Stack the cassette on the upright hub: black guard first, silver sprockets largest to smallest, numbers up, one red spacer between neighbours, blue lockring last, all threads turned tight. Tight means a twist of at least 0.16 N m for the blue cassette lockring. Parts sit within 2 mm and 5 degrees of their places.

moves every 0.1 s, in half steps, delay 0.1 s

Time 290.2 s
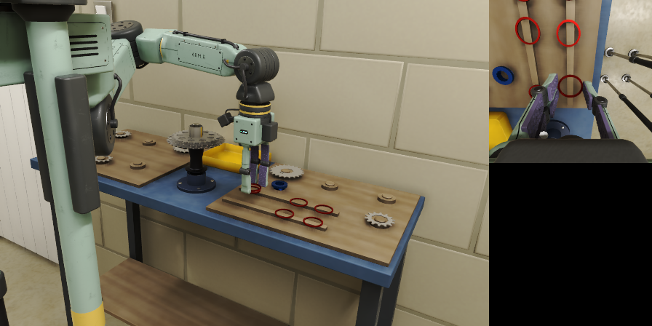C520 R506582459500600500449501414040e428518505

R449432555e420490486
R449436555e426492483
R449438555e432496482
R445440558e432500480
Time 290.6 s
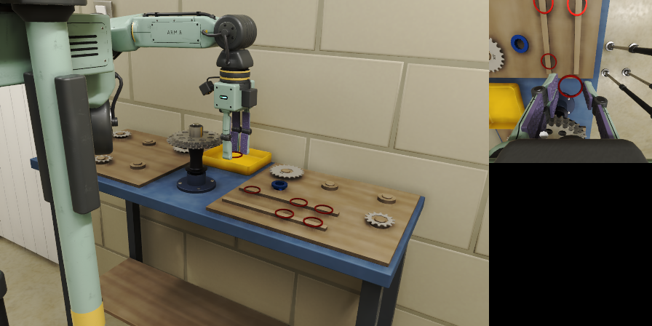C520 R495568470501600500449500414040e411516502

R442448562e434504478
R438466564e431510476
R436482568e426492463
R443494560e436490464
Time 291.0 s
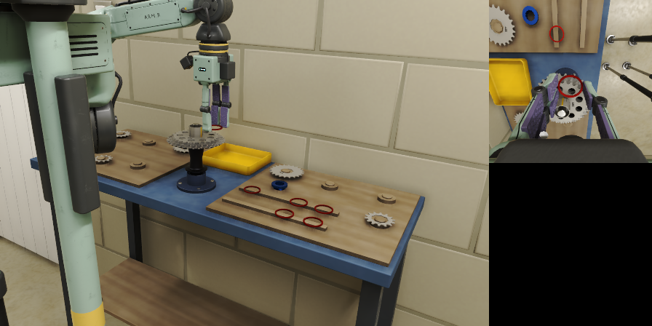C520 R483557483501600500449500414040e396517497

R458502544e455502476
R476510526
R489512513
R498508502
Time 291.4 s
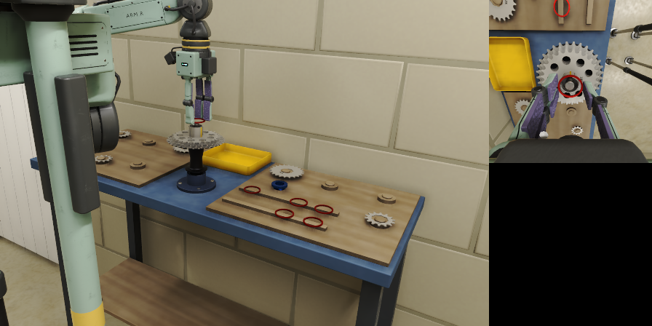C520 R473557492500600500449500414040e385517492

hold
hold
hold
R500504500
R500510500
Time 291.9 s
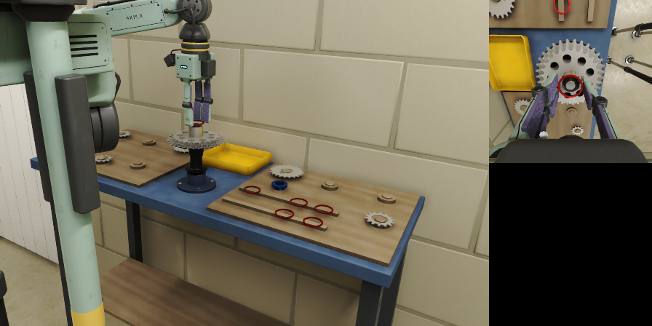C520 R473558493500600500449500414040e385518492

R500516500
R500518500
R500520500
R500520500
